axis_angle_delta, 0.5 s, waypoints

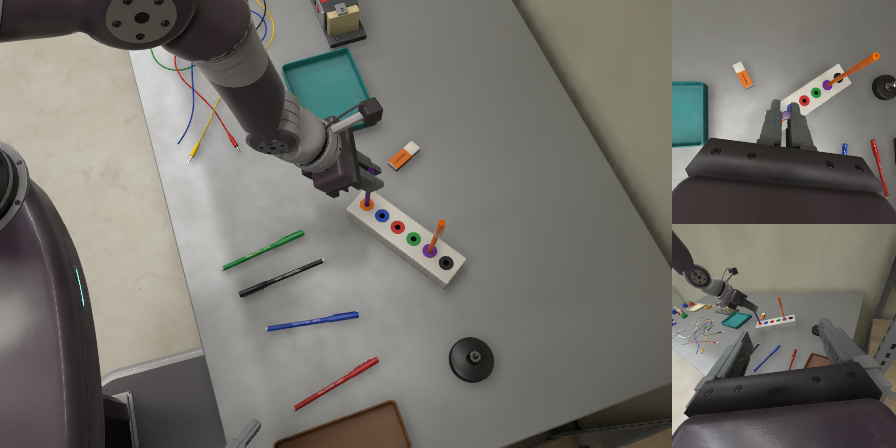R 313 -148 1065, 78 60 -18, 60 -80 -5, 94. L 516 208 948, 57 -8 -82, -13 -99 0, 13. Camera 364 -160 1721, 10 37 -92, 96 -26 0

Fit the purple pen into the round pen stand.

right position: 0.0 0.0 0.0; rotation: -0.46 -0.89 0.04 0.1
left position: 0.5 -1.4 4.8; rotation: 0.02 -0.24 -0.97 0.4; gripper: 0.0
